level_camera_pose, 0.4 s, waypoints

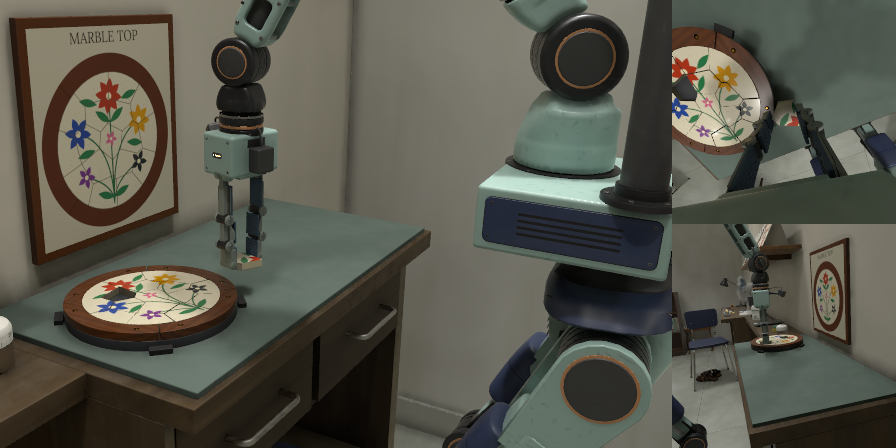R -129 386 1052, 0 100 0, 62 0 78, 40. Base. Camera 468, 1 31 95, 100 -4 0
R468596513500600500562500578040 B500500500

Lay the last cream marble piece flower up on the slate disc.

R456596507499600500510500599034
